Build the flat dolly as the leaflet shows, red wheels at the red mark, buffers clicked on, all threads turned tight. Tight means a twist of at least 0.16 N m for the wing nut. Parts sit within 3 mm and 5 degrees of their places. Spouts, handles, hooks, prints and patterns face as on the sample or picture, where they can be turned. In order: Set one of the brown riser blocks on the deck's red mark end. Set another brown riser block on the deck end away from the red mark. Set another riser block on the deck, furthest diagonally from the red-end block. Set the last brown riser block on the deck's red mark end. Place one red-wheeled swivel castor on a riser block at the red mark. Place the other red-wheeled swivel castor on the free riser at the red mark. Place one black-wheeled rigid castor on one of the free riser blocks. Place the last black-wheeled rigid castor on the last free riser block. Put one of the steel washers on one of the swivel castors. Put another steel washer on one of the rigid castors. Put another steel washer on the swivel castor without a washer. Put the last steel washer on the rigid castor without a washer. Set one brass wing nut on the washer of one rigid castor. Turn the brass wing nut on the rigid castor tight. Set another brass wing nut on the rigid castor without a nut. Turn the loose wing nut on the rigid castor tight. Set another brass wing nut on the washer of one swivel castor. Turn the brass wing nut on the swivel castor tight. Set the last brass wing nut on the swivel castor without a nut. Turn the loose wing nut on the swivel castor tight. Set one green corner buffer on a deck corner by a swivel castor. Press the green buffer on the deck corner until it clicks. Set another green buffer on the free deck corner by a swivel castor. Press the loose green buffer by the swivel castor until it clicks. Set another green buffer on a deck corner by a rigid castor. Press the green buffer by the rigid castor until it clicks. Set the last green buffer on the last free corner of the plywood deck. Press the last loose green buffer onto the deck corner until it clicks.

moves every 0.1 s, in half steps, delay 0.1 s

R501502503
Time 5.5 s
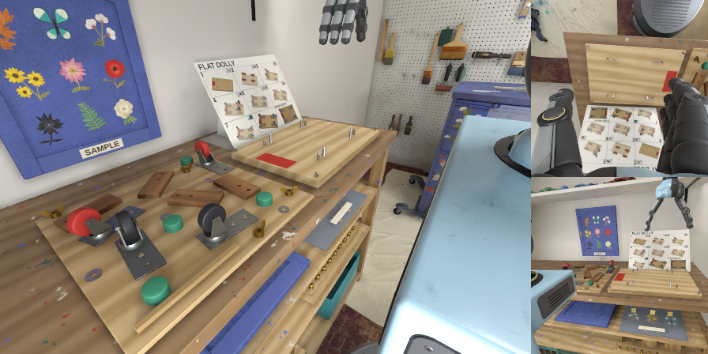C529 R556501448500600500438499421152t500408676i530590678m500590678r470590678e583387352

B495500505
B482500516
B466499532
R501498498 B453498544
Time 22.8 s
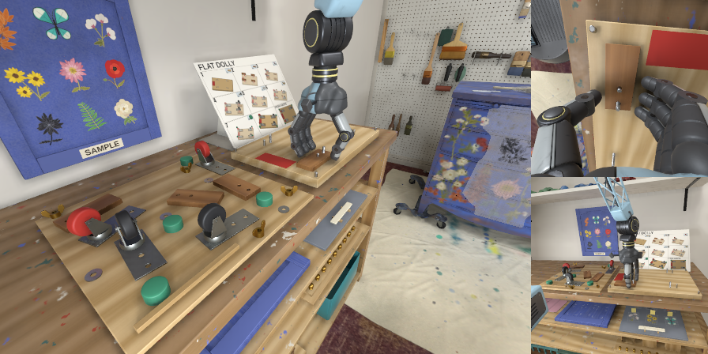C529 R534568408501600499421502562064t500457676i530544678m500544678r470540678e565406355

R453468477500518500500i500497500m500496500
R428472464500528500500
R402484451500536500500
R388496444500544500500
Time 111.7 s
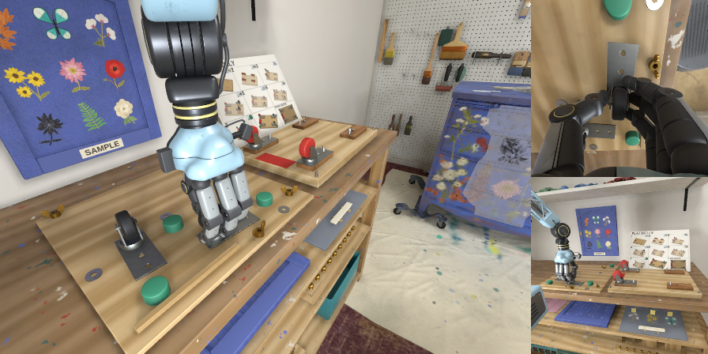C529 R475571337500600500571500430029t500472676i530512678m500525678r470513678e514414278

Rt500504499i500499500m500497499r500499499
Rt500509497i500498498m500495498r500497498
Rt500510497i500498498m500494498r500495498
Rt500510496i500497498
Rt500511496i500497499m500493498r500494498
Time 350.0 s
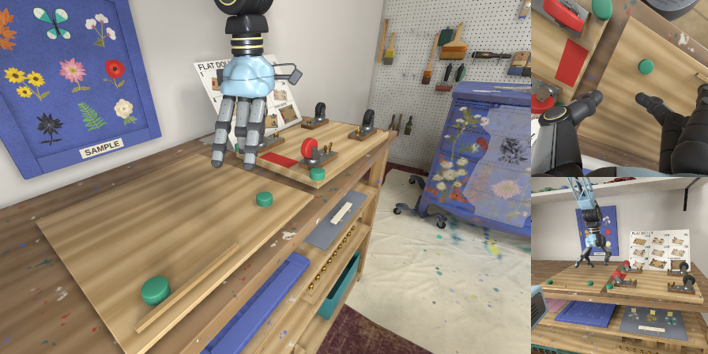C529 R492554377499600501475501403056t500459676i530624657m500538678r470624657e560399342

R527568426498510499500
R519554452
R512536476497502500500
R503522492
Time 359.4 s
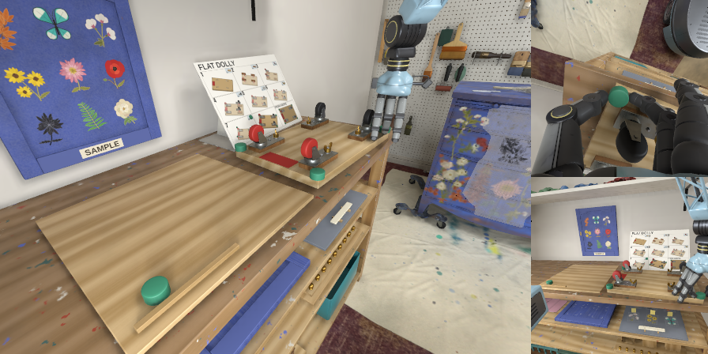C529 R598570458500600501461501408033t500469676i530598675m500526678r470595678e613424382

Rt500493500i500514491m500510500r500523485
Rt500495500i500516490m500510500r500522486
Rt500499500i500516489m500508501r500523484
R499502504i500514489m500506501r500513490
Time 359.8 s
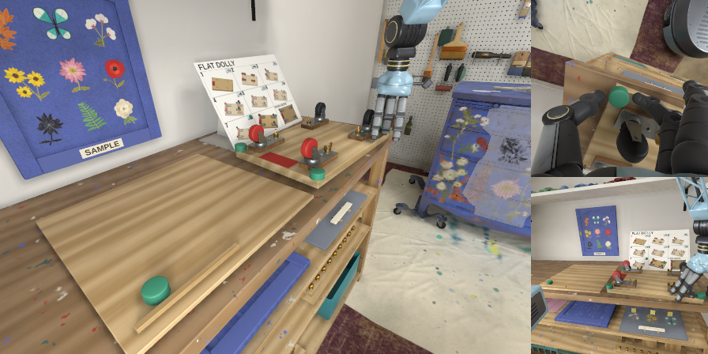C529 R599570458500600501461501408047t500463676i530612667m500534677r470609670e613424382

R497500505i500510492r500508494
R497492505i500507494r500506495
R498482503m500499500
R496480492m500496500r500505496
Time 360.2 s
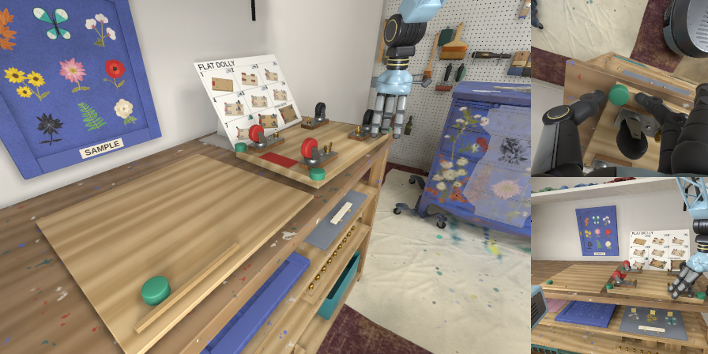C529 R598569458500600501461501408051t500464676i530623658m500538678r470616665e612424381

R491484481r500505496
R487490474499500502500
R487496469r500505496
R490502476497500500500m500499500r500505495
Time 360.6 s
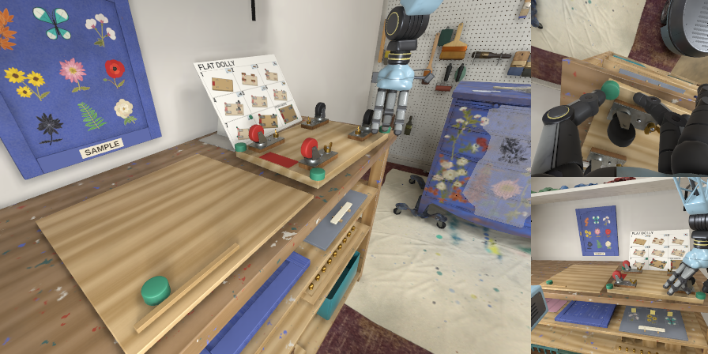C529 R596565453500600501461501408047t500464676i530624657m500534678r470620661e612419378

R492502487r500504496
R497508498r500504496
R500514503
R500518503
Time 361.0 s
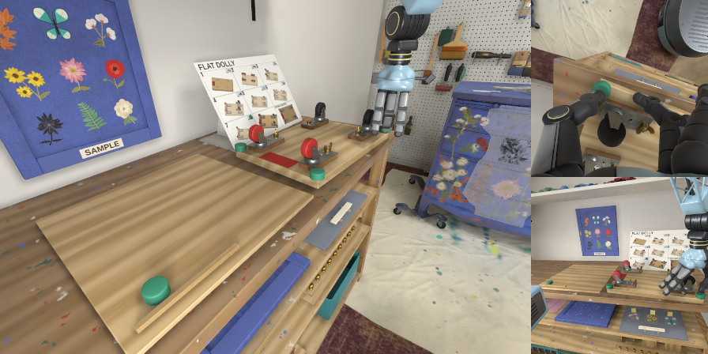C529 R595566450500600501461501408046t500464676i530624657m500534678r470621661e611418376

R500522503
R500526503
R500532503
R499534502
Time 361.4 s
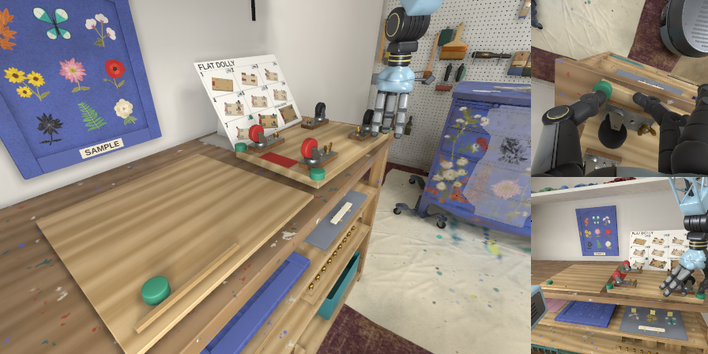C529 R595566451501600503461503408044t500466674i530624657m500534678r470621660e611418376

R498536499t500498502
R498536499t500497503
Rt500496503
hold
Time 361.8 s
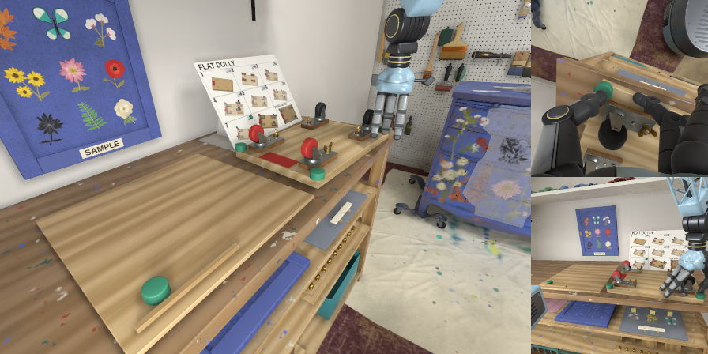C529 R595567451502600505461505408043t500467674i530624657m500534678r470621660e610418376

Rt500495504
Rt500493504m500501500
R498526499t500488504m500504500
R500514500t500486503m500505500
R500502500t500486503
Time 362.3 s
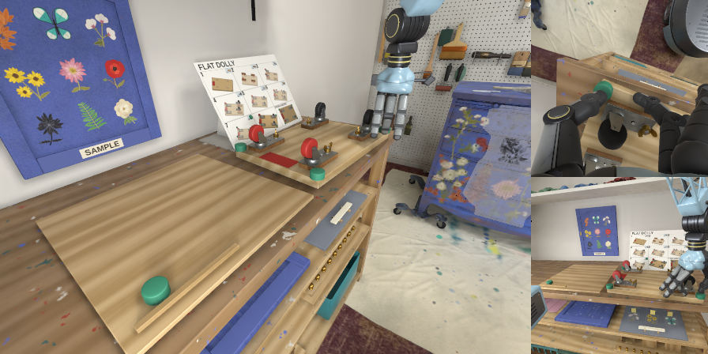C529 R595566450502600504461505408047t500465676i530624657m500535678r470621660e610417376

R502492504t500486502
R502486504
R501486506t500500499
R496480502t500506498
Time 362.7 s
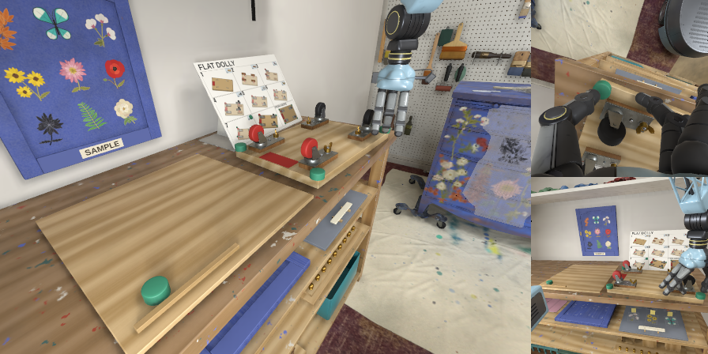C529 R595564450500600501461501408062t500453678i530624657m500538678r470621660e611417375

R492466497499504502500
R479448481500514500500t500505499
R462436464500526500500
R440438443500542500500
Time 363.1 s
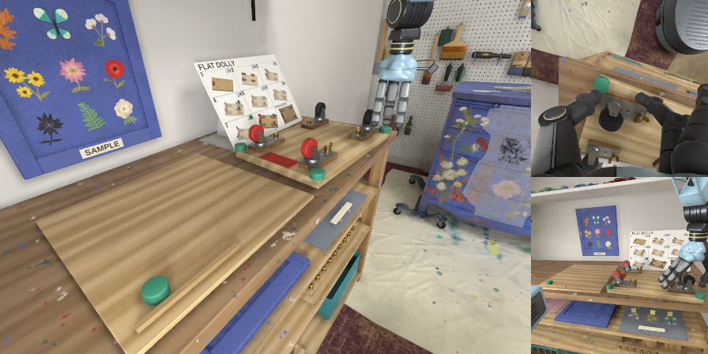C529 R593557448500600501457500410058t500458676i530624657m500538678r470621660e610412371

R425446423499556502500
R412464409497564500500
R406480405497568500500
R404496404497568500500
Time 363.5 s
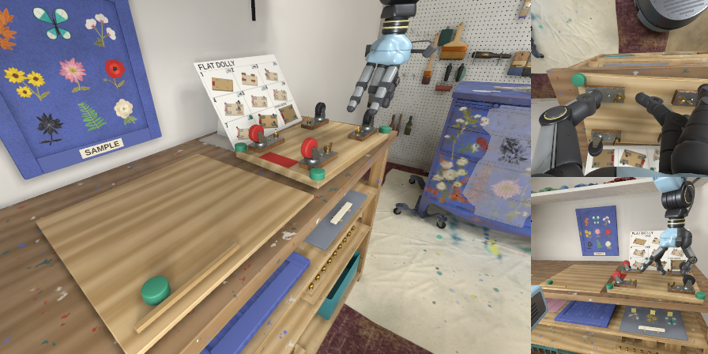C529 R578545433500600501427501431057t500459676i530624657m500538678r470621660e599400357

R407500403499566502500
R408502404499566502500
R411502408499564502500
R411504411497562500500
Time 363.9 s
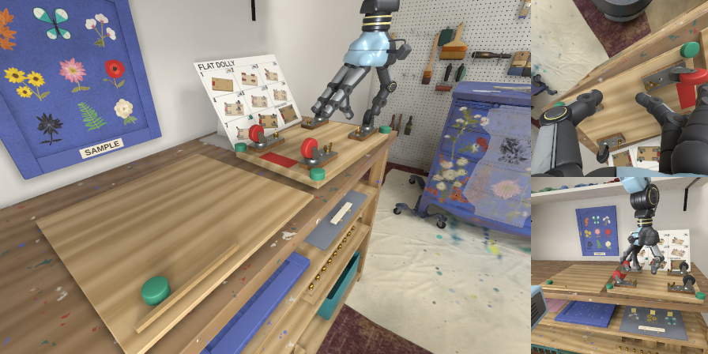C529 R559544412500600501403500474056t500459676i530624657m500538678r470621660e587393343

R413502415497562500500
R416502414499560502500
R418502416499560502500
R419504417499558502500
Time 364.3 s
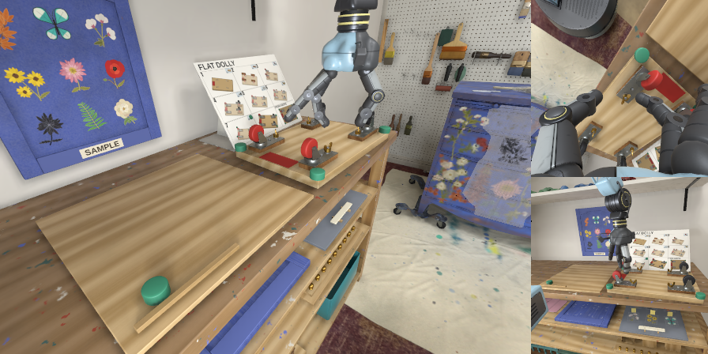C529 R541544393501600501402500519056t500459676i530624657m500538678r470621660e577389332

R418504418499558502500
R419504417499558502500
R418502418496558502500
R418502418496558502500
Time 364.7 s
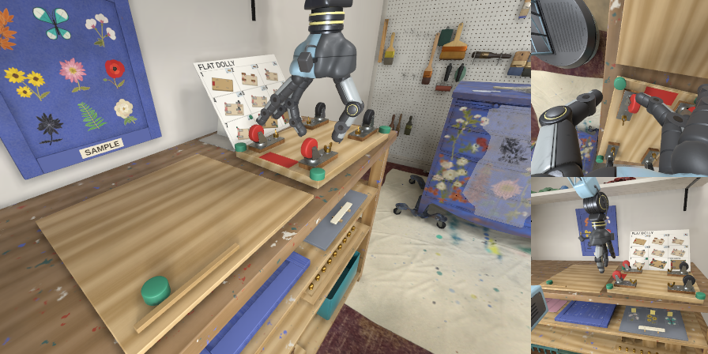C529 R522544373501600501421500562056t500459676i530624657m500538678r470621660e568387319

R418504418499558502500
R418504415499558502500
R416504414499558502500
R416504414499560502500
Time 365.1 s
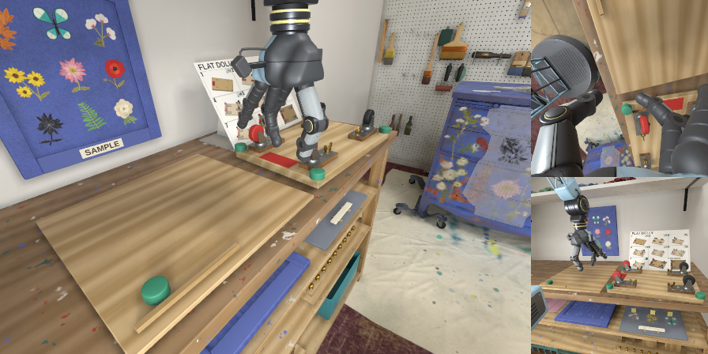C529 R507544357500600501449500586056t500459676i530624657m500538678r470621660e563387312

R416504414499560502500
R414508413497562500500
R411520411497564500500
R407534406499566502500
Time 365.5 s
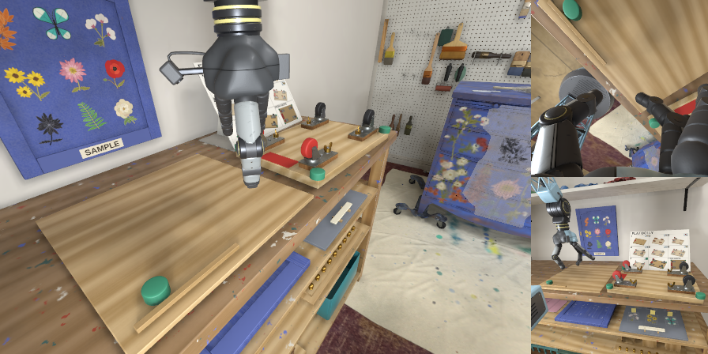C529 R487545336501600500497500600056t500459676i530624657m500538678r470621660e552389301

R407550403499568502500r500505496
R409564407499566502500
R416574417499558502500e396558408
R433572431499548502500r500501499e407558413
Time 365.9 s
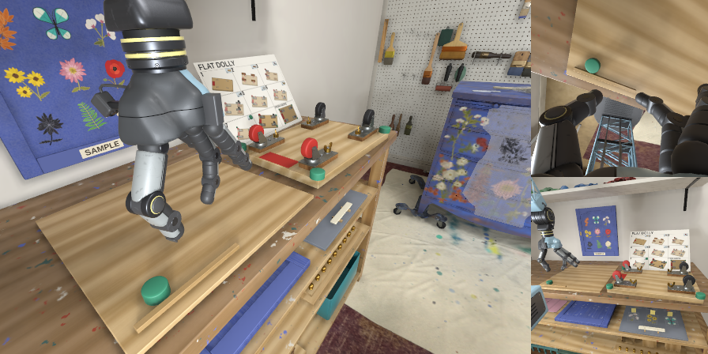C529 R471554318501600500538500592056t500459676i530624657m500538678r470624658e540394293

R454560453500534503500
R473546476500522503500
R489528492
R496514499
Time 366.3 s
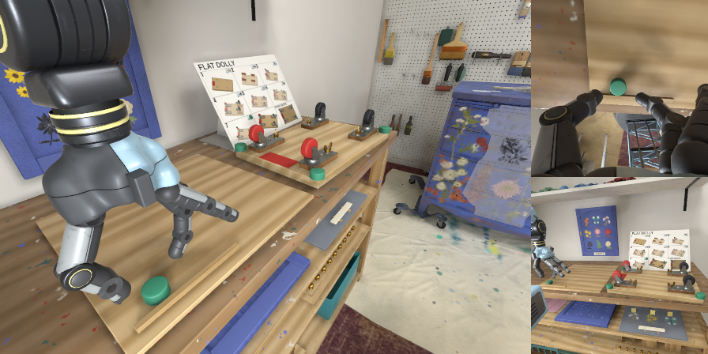C529 R460566307501600500561499579056t500459676i530624657m500538678r470625656e526403285

R499506504499500502500
hold
R502504504
hold
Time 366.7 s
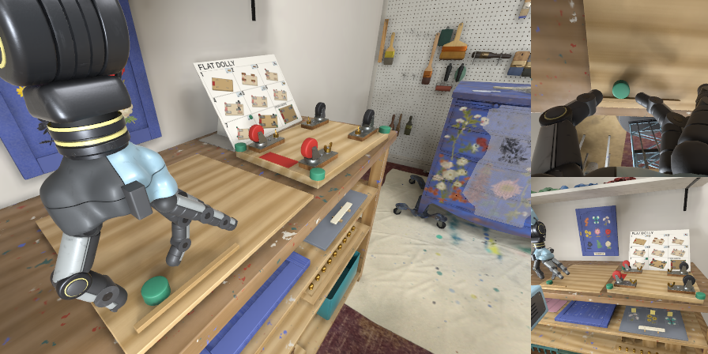C529 R459567306500600500562500578056t500459676i530624657m500538678r470625657e525404285

hold
R500512507t500501500m500499500
R500520510498500499500t500505500m500496500
R500528507m500495500
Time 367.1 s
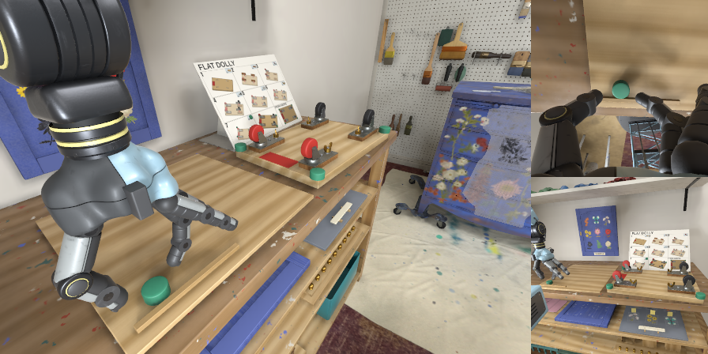C529 R459569307500600500562500578056t500459676i530624657m500538678r470625657e524405286

R499528504t500506500m500495500
R502524501t500506500m500495500
R502520504t500506500m500495500
R502512504t500506500m500495500
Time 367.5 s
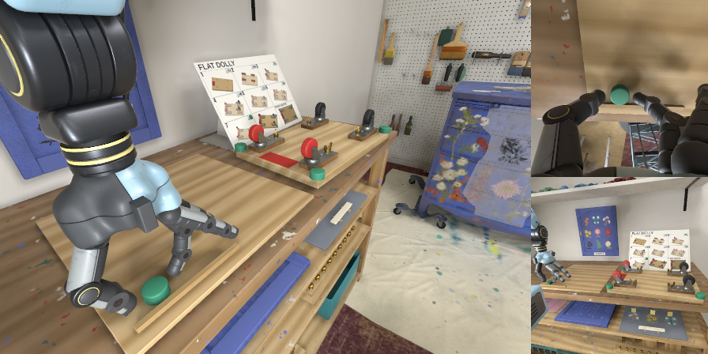C529 R459573307500600500562500578044t500465676i530624657m500532678r470625657e521407287

R500506503t500506500m500495500
Rt500506500m500495500
Rt500506500m500495500
Rt500502499m500497499
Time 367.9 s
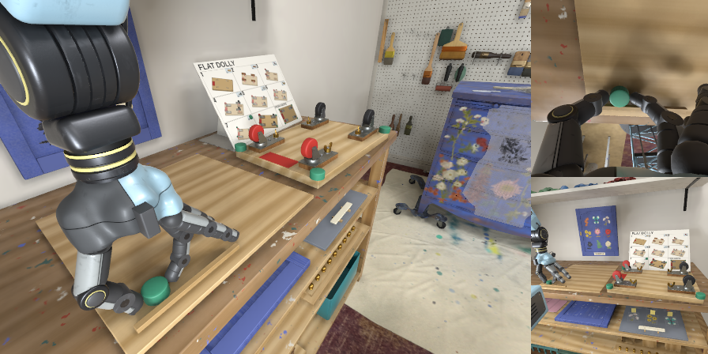C529 R459574307500600500562500578034t500471676i530624657m500528678r470625657e520408287

Rt500506498i500496503m500490497r500496503
Rt500510496i500493506m500483494r500493506
Rt500512496i500492506m500482494r500493506
Rt500512496i500492506m500481494r500492506
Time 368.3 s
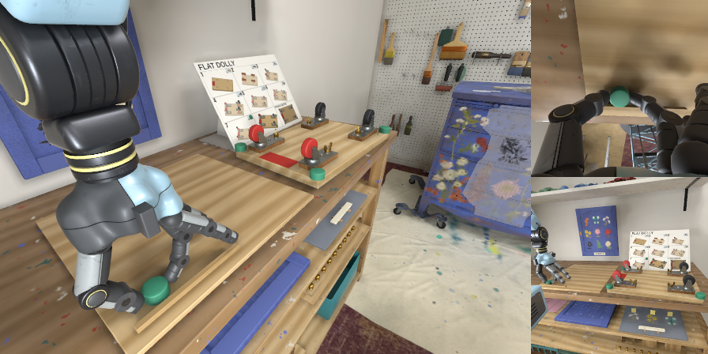C529 R459574307500600500562500578031t500472676i530621659m500526678r470622659e520408287

Ri500492506r500492506
Ri500492505r500492506
Ri500492505m500482494r500492505
Ri500492505r500492505
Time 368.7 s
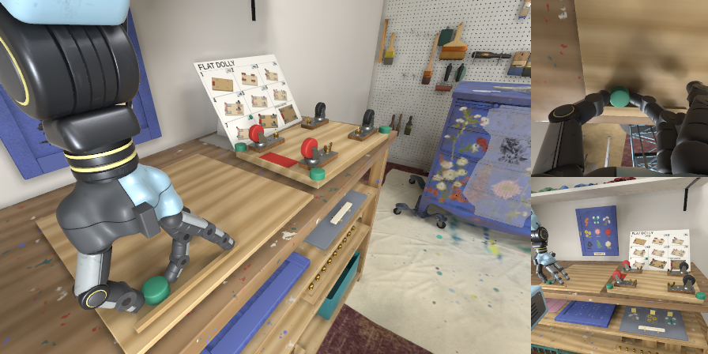C529 R459574307500600500562500578030t500473676i530612667m500526678r470613666e520408287

R500496503i500492504r500492505
R502490504i500493504r500492505
R504488508i500493504r500492504
R507490515
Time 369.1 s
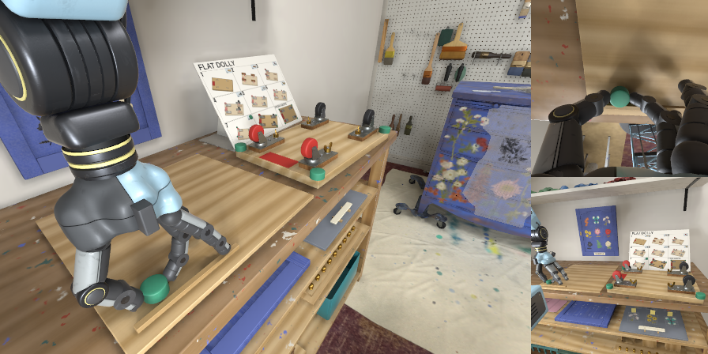C529 R459573307500600500562500578030t500473676i530602672m500526678r470603672e521407287

R515480535500502500500i500494503
R526464557500504500500r500496501
R539442584500506500500
R549426605498506499500
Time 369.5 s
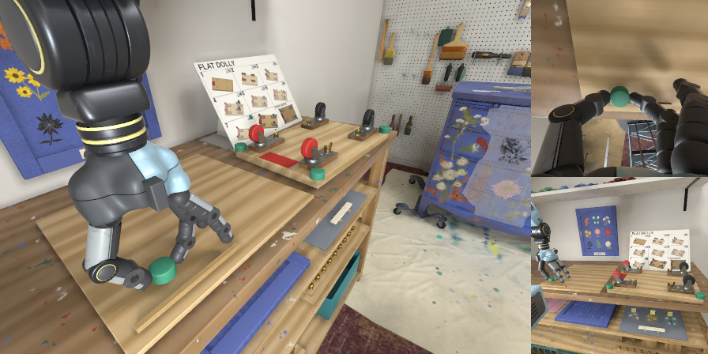C529 R462568313500600500563500577030t500473676i530596675m500526678r470597675e525404289

R554416618498508499500
R558412626498508499500
R557416628500508500500
R559426629501508498500
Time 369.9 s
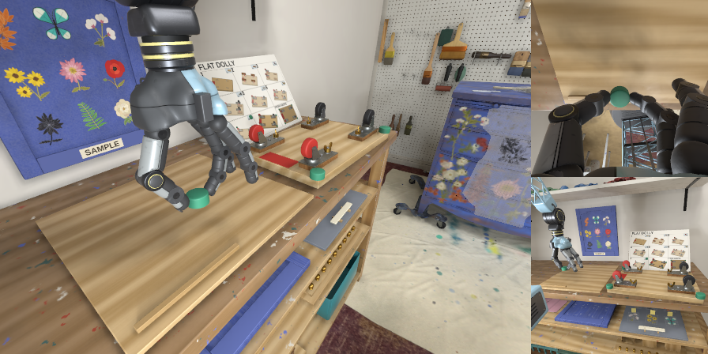C529 R474548339499600499568501574030t500473676i530595676m500526678r470594676e542394299

R559444629500508497500
R557462628500508497500
R557482628500508497500
R555494627501506498500
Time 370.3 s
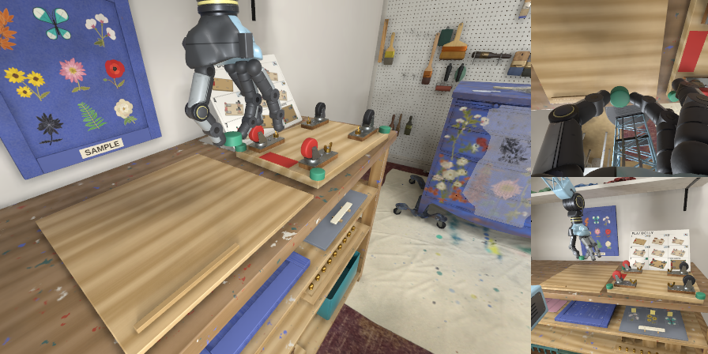C529 R485537362500600499571501570030t500473676i530595676m500526678r470594676e546392305

R557502628500506500500
R557504628500508500500
R557504628501508498500
R555504627501508498500
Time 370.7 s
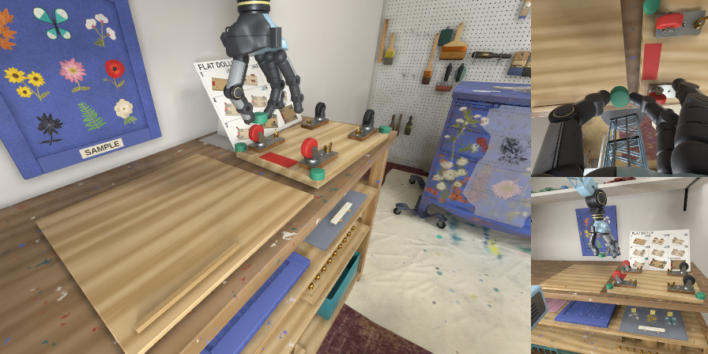C529 R496536388500600498575501566030t500473676i530595676m500526678r470594676e545396318

R557502625501508498500
R560502627500508500500
R557502628502508501500
R557504628503508500500
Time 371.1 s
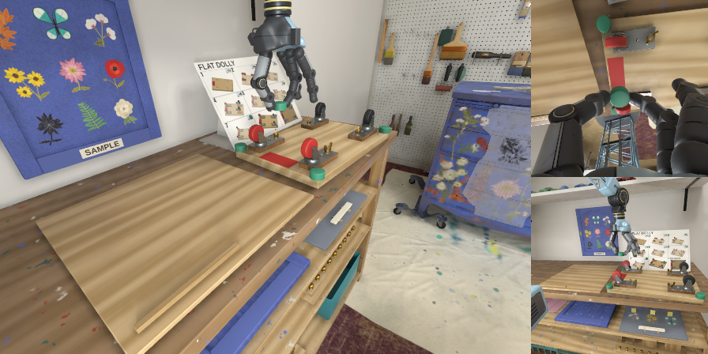C529 R508536414500600498578501562030t500473676i530595676m500526678r470594676e544403333

R555502627501508498500
R557502625500508500500
R557502628502508501500
R559502629503508500500
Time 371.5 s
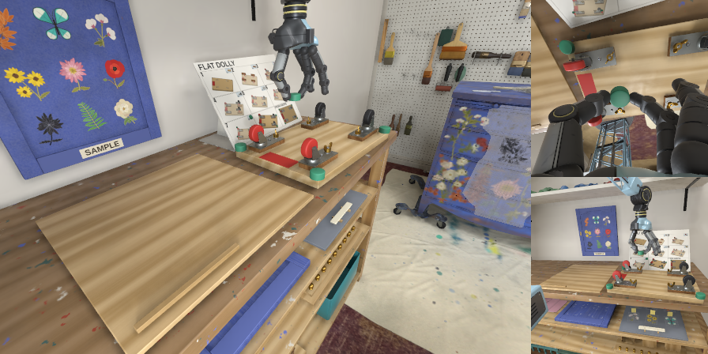C529 R520536440500600498582501558030t500473676i530595676m500526678r470594676e545412350

R557502628501508498500
R556504629500508500500
R556508629502508501500
R556514629503508500500
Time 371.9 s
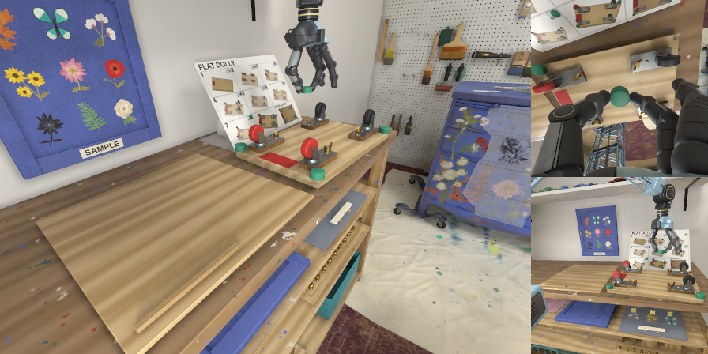C529 R532536466501600498585501553030t500473676i530595676m500526678r470594676e549426368

R554528625503508500500
R549544622503508500500
R542560607502506501500
R530570587502504501500
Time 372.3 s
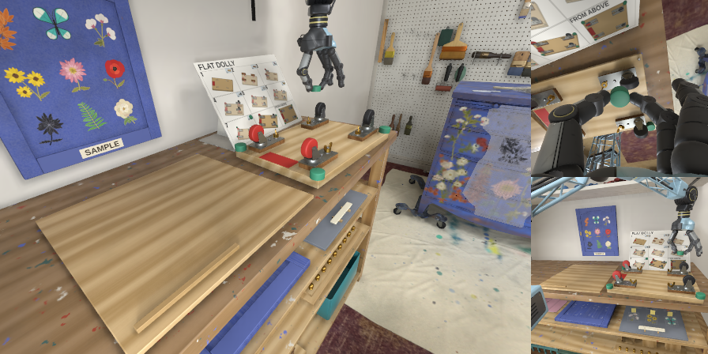C529 R544541490501600498588500548030t500473676i530595676m500526678r470594676e557447387

R519576560
R508574537503502500500
R500560522
R496546512
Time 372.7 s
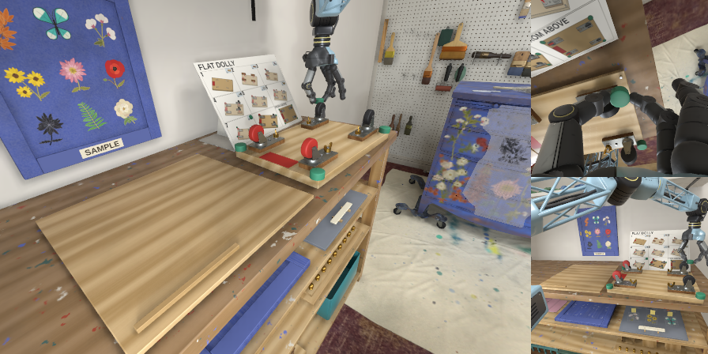C529 R549556502501600498589501546030t500473676i530595676m500526678r470594676e563466398

R498528510
R499516509
hold
hold
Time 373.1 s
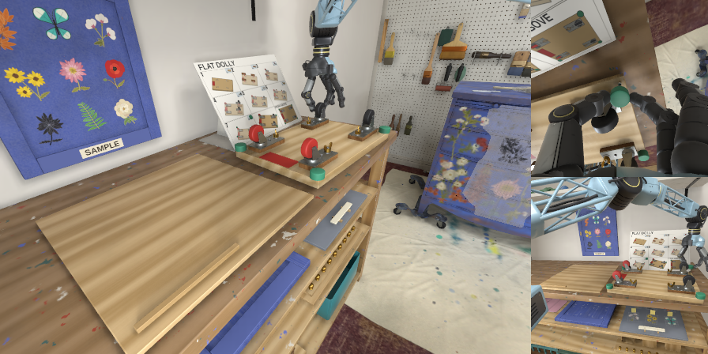C529 R549562502501600499589500546030t500473676i530595676m500526678r470594676e562469399

R496502509
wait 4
R498502510
hold
hold
